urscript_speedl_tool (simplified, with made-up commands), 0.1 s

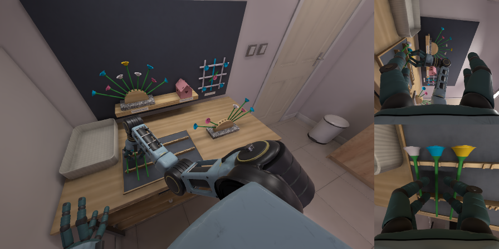R -279 587 379, -20 98 -8, 90 22 38, 25, tips 19 -21 131, 19 20 131, -19 21 131, -19 -21 131. L -301 454 100, -34 -6 94, -4 -100 -8, 112, tips 19 66 131, 19 -66 131, -19 -66 131, -19 66 131. Base. Head -47 43. Camera 652, 0 69 73, 100 0 0

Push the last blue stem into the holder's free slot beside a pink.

right: speedl(in_tool([-0.023, -0.001, 0.054, 0.00, 0.00, 0.00]), a=5)
right: rq_move(215)
right: set_thumb([0.000, 0.027, 0.000])
right: set_index([0.000, -0.029, 0.000])
right: set_middle([0.000, -0.029, 0.000])
right: set_ring([0.000, 0.029, 0.000])
left: speedl(in_tool([0.000, 0.000, 0.000, 0.00, 0.00, 0.00]), a=5)
left: rq_move(0)
left: set_thumb([0.000, 0.000, 0.000])
left: set_index([0.000, 0.000, 0.000])
left: set_middle([0.000, 0.000, 0.000])
left: set_ring([0.000, 0.000, 0.000])
set_base([0.000, 0.000, 0.00])
set_head([0.00, 0.00])
